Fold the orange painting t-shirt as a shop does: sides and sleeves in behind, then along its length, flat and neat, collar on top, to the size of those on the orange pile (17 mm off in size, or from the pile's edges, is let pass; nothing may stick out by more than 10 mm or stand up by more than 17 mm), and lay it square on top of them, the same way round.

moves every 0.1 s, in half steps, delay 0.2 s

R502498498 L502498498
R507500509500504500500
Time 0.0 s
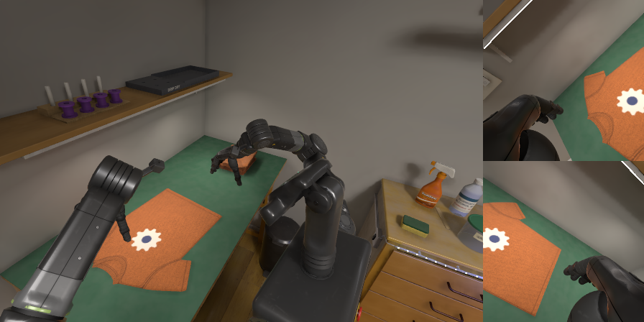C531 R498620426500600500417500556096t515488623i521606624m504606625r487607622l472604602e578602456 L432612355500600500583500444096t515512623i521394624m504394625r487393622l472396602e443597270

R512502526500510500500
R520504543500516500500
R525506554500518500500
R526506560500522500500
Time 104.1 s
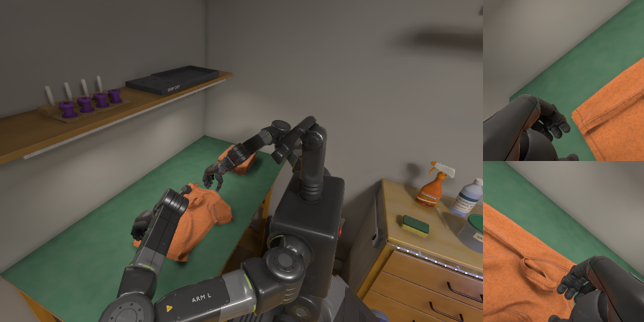C531 R483663464500600500409500541030t515524624i521569625m504569625r488570622l472571609e556614516 L440663393500600500593500464030t515476624i521431625m504431626r487430622l472429609e462624305

R486498502t500503500i500499500m500498500r500497500l500498500
R467498505t500506500i500496500m500495500r500495500l500495500e477492489
R452502507500500498500m500495500r500495500
R446504509t500504500i500496500m500496500r500496500l500496500
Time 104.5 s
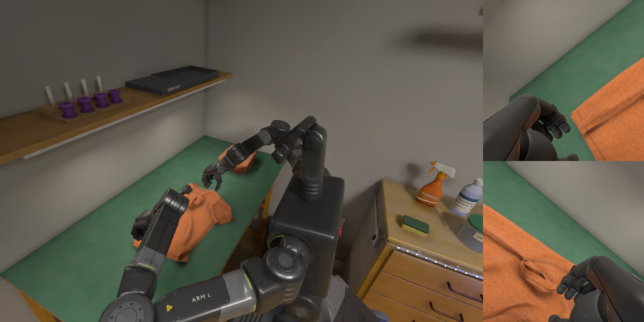C531 R481663465500600500409500541027t515526624i521568625m504568625r488568622l472570609e556614516 L440663393500600500593500464030t515476624i521431625m504431626r487430622l472429609e462624305

R444506508i500499500m500499500
R444508508t501510497i500495499m500497499
R444512508500500500500t500501500i501500500m500499500l500499500
R446518509t500506498i500497499m500498499
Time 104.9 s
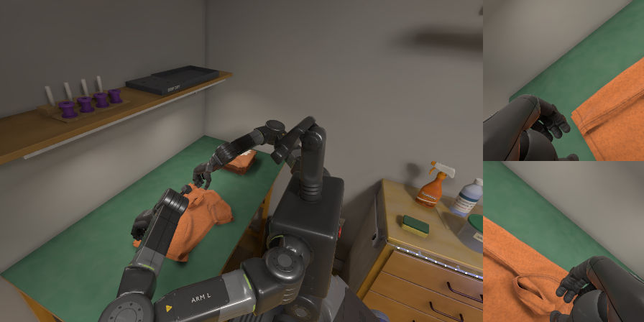C531 R468665467501600500409501541016t515533624i521564625m504563625r488563622l472566609e548614513 L440663393500600500593500464030t515476624i521431625m504431626r487430622l472429609e462624305

R452520507t499496501i500500501m500501500
R458522508500500500500
R467524505m500501501
R473524504498500500500
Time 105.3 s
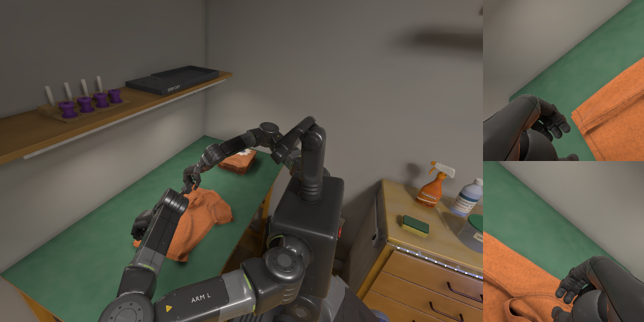C531 R458669469502600500409502541014t515533624i521562626m504562625r488563622l472565609e541616510 L440663393500600500593500464030t515476624i521431625m504431626r487430622l472429609e462624305

R479528503
R483532504
R490538503
R494540503
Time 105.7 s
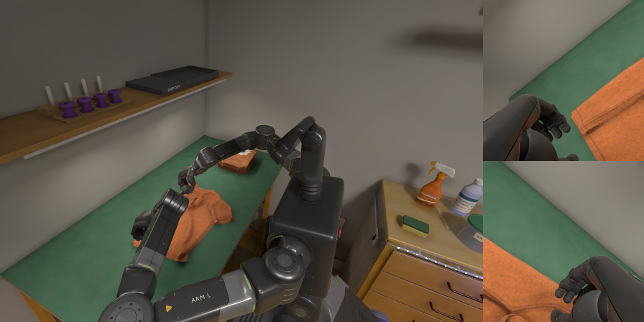C531 R453675469502600499409503541016t515532624i521562626m504563626r488563622l472565609e538619508 L440663393500600500593500464030t515476624i521431625m504431626r487430622l472429609e462624305

R496538501
R500534500
R500520498
hold
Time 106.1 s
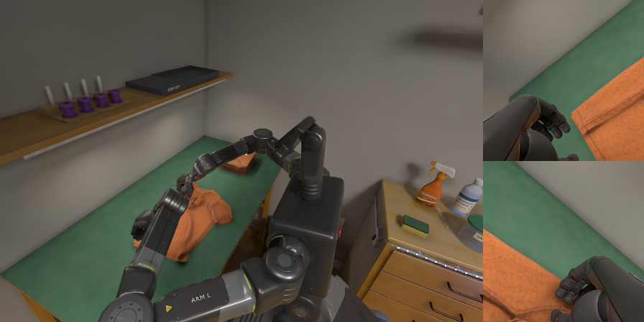C531 R452683470502600499409503541016t515532624i521562626m504563626r488563622l472565609e537623508 L440663393500600500593500464030t515476624i521431625m504431626r487430622l472429609e462624305

hold
R502500500
hold
R504500499t500493501i500507500m499506500r500505500l500506500
R506500497t500486500i500514499m499514499r500510500l501510500
R508500497t501479500i500522499m499520499r500514500l500513500
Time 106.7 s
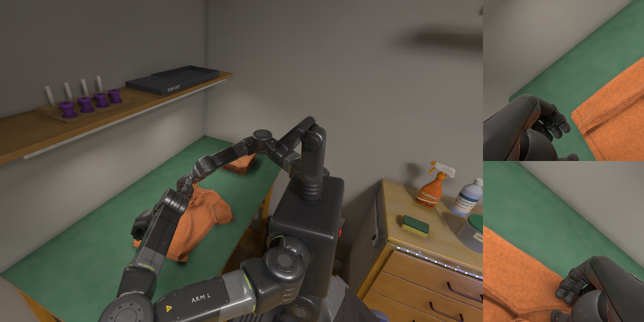C531 R452684470502600499409502541017t515530624i521563625m504563625r488564622l472566609e537624507 L440663393500600500593500464030t515476624i521431625m504431626r487430622l472429609e462624305

R508500499t501474498i500527498m500525499r500517500l500517500
R508498499t501472497i500529497m501527498r500518500l500517499
R508498497t501472496i500529496m501528497r500517500l500516497
R506498497t500482498i500527494m501528495r500518500l500513495
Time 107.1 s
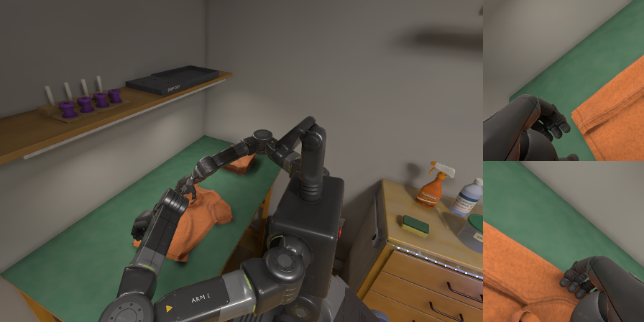C531 R453685469502600499409502541074t516502623i521591624m504590624r488584622l472587610e537624508 L440663393500600500593500464030t515476624i521431625m504431626r487430622l472429609e462624305

R506498497t499494500i500517496m501525495r500516500l501509496
R508498497t499502502i500500502m500511500r500511499l500508496
R508498497t499502501i500491505m500493505l499506497
R508498497i500489505m499486506l499504498
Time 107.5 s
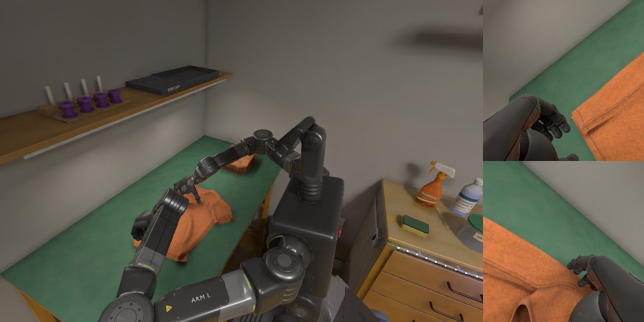C531 R454685469502600499409502541096t515486622i521617619m505622619r488605622l473601604e538624508 L440663393500600500593500464030t515476624i521431625m504431626r487430622l472429609e462624305

R508498497m499488504r500501500
R508498497m499493502
R508498497m500495501
R508498497
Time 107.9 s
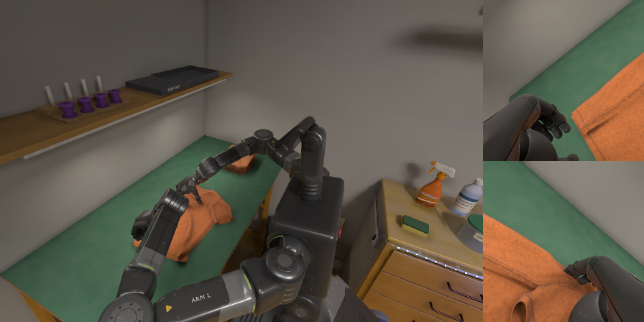C531 R455685468502600499409502541096t515487623i521607624m504608625r487607621l472604602e538624509 L440663393500600500593500464030t515476624i521431625m504431626r487430622l472429609e462624305

R508498497m500497500
R508500497i501498500m500497500
R508500497
R508500497i501499500
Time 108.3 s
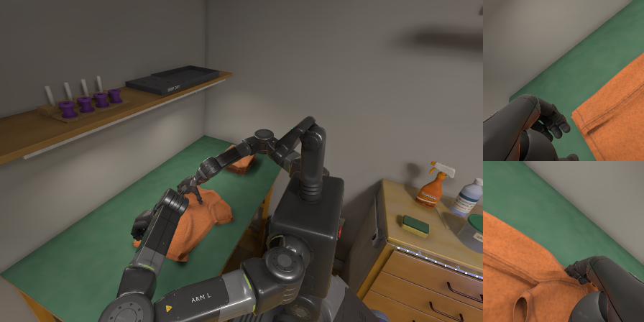C531 R456685468502600499409502541096t515487623i521605624m504606625r487607622l472604602e539624509 L440663393500600500593500464030t515476624i521431625m504431626r487430622l472429609e462624305

R508498497
R509498495
R509498495i500501500m500499500
R508500497m500499501
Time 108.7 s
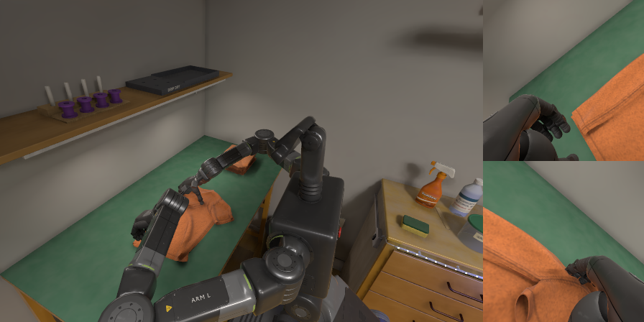C531 R458685467502600499409502541096t515487623i522605624m504606625r487607622l472604602e539624509 L440663393500600500593500464030t515476624i521431625m504431626r487430622l472429609e462624305

R508500497i500499500
R508498497i500499501
R508498497
R508500497i499500500
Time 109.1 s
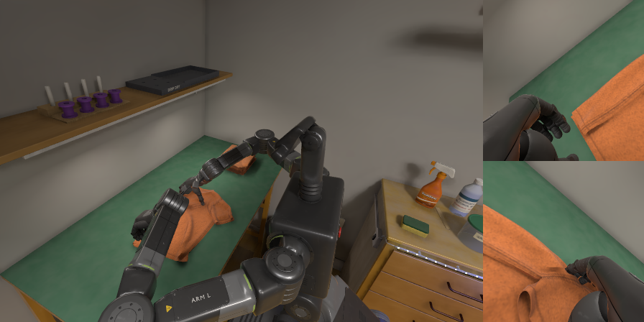C531 R459685466502600499409502541096t515487623i522606624m504607625r487607622l472604602e540624509 L440663393500600500593500464030t515476624i521431625m504431626r487430622l472429609e462624305

R508500497
R508500497
R508500497
R508500497m500497500
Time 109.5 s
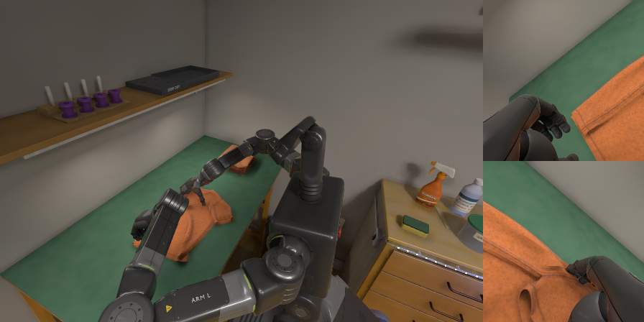C531 R460685466502600499409502541096t515487623i521606624m504607626r487607622l472604602e540624510 L440663393500600500593500464030t515476624i521431625m504431626r487430622l472429609e462624305

R508500497
hold
R504498499i501498500
Ri501497501
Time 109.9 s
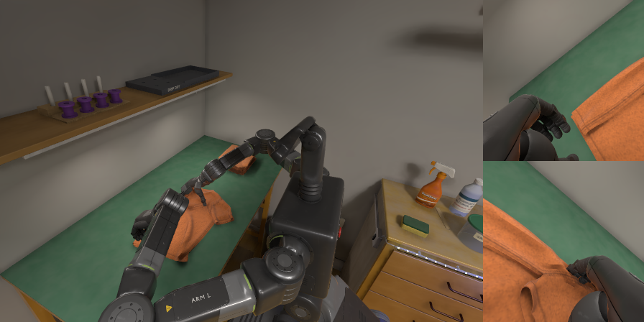C531 R461685465502600499409502541096t515487623i521606624m504606625r487607622l472604602e541624510 L440663393500600500593500464030t515476624i521431625m504431626r487430622l472429609e462624305

Ri500496501
Ri500495501
Ri500495502
Ri500495502
Ri500495502
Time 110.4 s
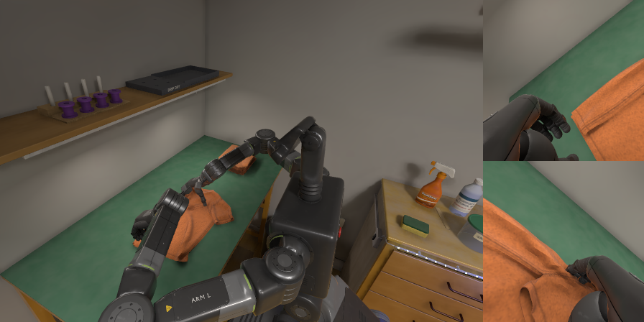C531 R461685465502600499409502541096t515487623i521602625m504606625r487607622l472604602e541624510 L440663393500600500593500464030t515476624i521431625m504431626r487430622l472429609e462624305

Ri500495501
Rm499499501
Rm499500500
R504496499i500498500
R504486499m500501500e498486498 L502498500
R502476500i499498500 L502500502
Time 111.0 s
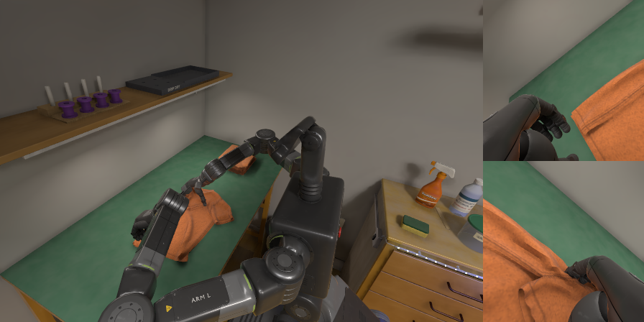C531 R461685465502600499409502541096t515487623i521598626m504605626r487607622l472604602e541624510 L440663393500600500593500464030t515476624i521431625m504431626r487430622l472429609e462624305

R500468500i500501500 L503500505
R500472500i500507499 L504502503
Ri500508498
R502494500i500506498
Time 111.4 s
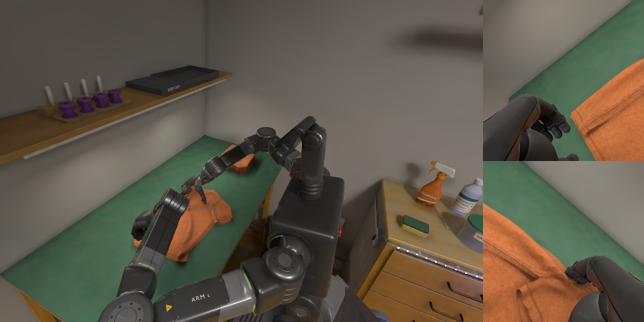C531 R462681465502600499409503541096t515487623i521597626m504606626r487607622l472604602e541621510 L440664393500600500593500464030t515476624i521431625m504431626r487430622l472429609e461624305

hold
hold
hold
R502488500t500511502i500497500m500495500r500494500l501496502 L502498502
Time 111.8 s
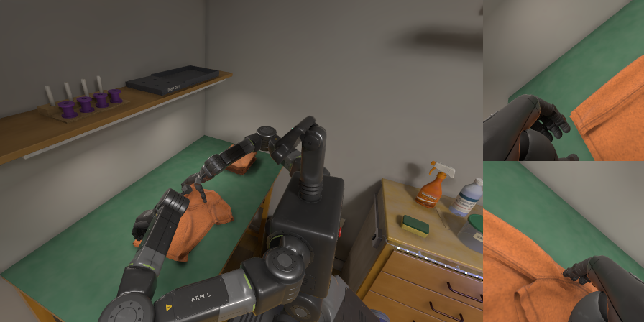C531 R462679465502600499409503541096t515487623i521602625m504606626r487607622l472604602e541620510 L440664394500600500593500464030t515476624i521431625m504431626r487430622l472429609e461624305

R504478499t500517502i500491500m500489500r500489500l501492504 L501500504
R506470497t500516501m500489499r500488500l500492504 L501502504
R511470493502500502500t500512500i501495499m500489500r500488500 L503504505
R518472490t500511500i501493499m500488500r500488500l500494503 L503504505
R524476487t500514500i500490500m500488500r500488500l501491503 L503504505
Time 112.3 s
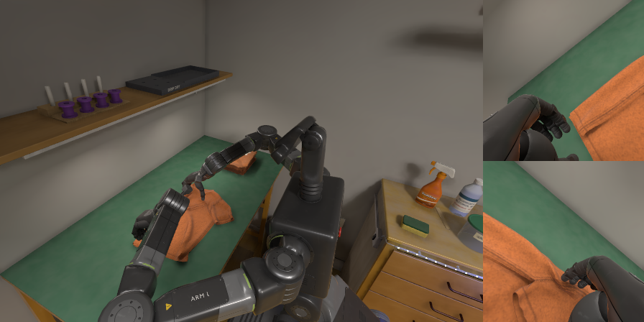C531 R462675465502600499409502541074t515504625i521592626m504595625r488595622l472597606e542618510 L440664394500600500593500464030t515476624i521431625m504431626r487430622l472429609e461625306

R529476484t500513500i500490500m500488500r500488500l501486502 L501502506
R533478482t500510500i500489500m500488500r500488500l500486501 L503502506
R537480481500500502500t500507500i500489500m500488500r500489500l500489500 L503502505
R539484479t500501500m500495500r500495500l500491500 L503504505
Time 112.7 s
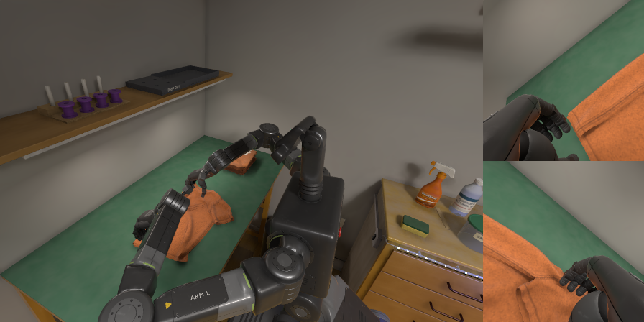C531 R467670462501600499409501541046t515519625i521581626m504580625r488579622l473583610e543616511 L440666396500600500593500464030t515476624i521431625m504431626r487430622l472429609e461625307

R540486477t500502500i500494500m500496500r500496500l500496500 L501502504
R537490479t500502499i500497499l500497500 L501502504
R533494480502500500500t501510498i500494499m500496499
R529496484t500501500i500498500m500499500 L502500502
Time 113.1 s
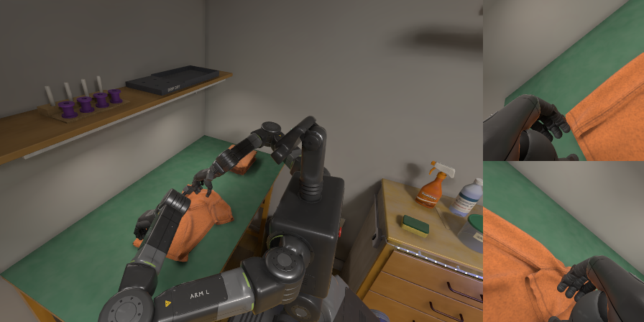C531 R474667458500600499409500541033t515523625i521571626m504571625r488571622l473573609e545614512 L440666397500600500593500464030t515476624i521431625m504431626r487430622l472429609e460626308

R520496489t501505499i500496499m500498499
Rt500496501i500502500m500501500
hold
hold
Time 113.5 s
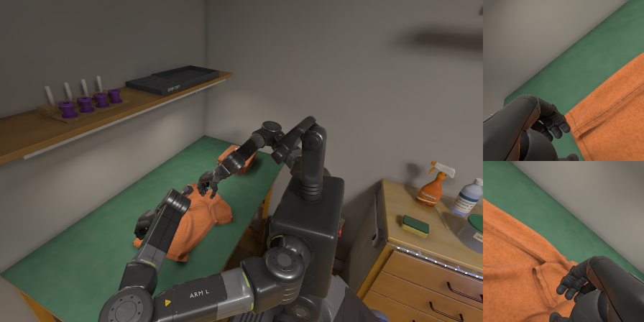C531 R479667455500600500409500541024t515529623i521566625m504568625r488570622l473572610e545614512 L440667397500600500593500464030t515476624i521431625m504431626r487430622l472429609e460626309

B496500500
B483499500
B467499499
B455498499
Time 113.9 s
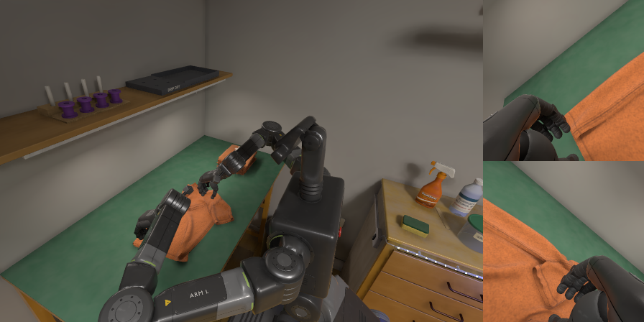C531 R480667455500600500409500541029t515525624i521569625m504569625r488570622l473572610e548614511 L441667397501600500593499464030t515476624i521431625m504431626r487430622l472429609e463626308

B450498499
L504498499 B454498499
B464499499
B481499499
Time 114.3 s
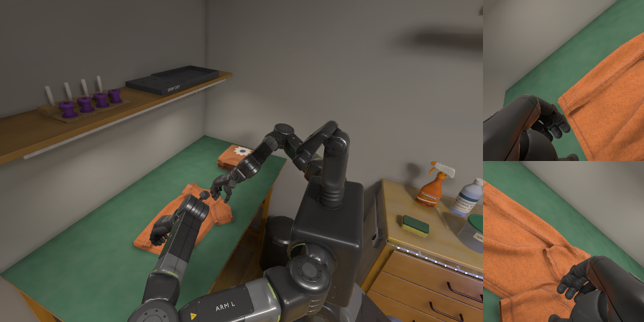C531 R500666447499600501409499541029t515525624i521569625m504569625r488570622l473572610e567614503 L461666389500600500593501464030t515476624i521431625m504431626r487430622l472429609e481626300

hold
hold
hold
hold
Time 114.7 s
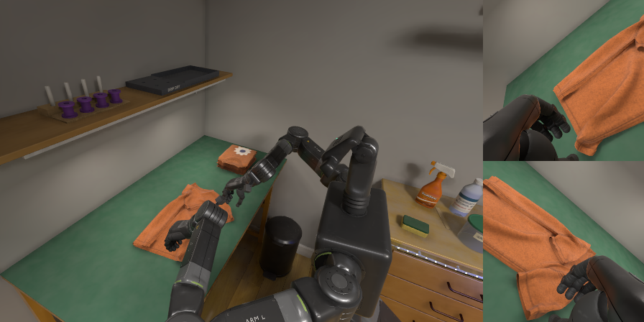C531 R506667445500600500409500542029t515525624i521569625m504569625r488570622l473572610e572614502 L467667387500600500593500463030t515476624i521431625m504431626r487430622l472429609e486626299

hold
hold
hold
hold
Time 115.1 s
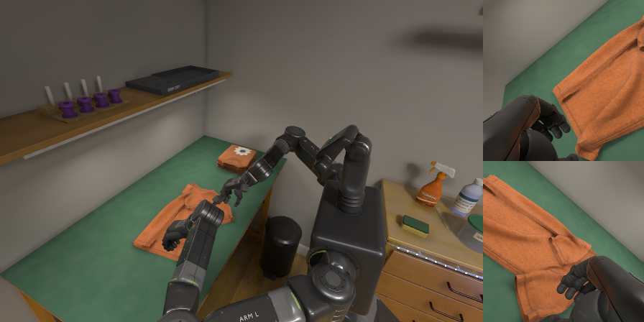C531 R505667446500600500409500542029t515525624i521569625m504569625r488570622l473572610e571614502 L466667388500600500593500463030t515476624i521431625m504431626r487430622l472429609e485626299

hold
hold
Rt500501500r500499500 Lm500501500r500501500l500501500
R502498498500494500500t500502500r500498500l500498500 L502502500t500498500i500501500r500503500l500503500
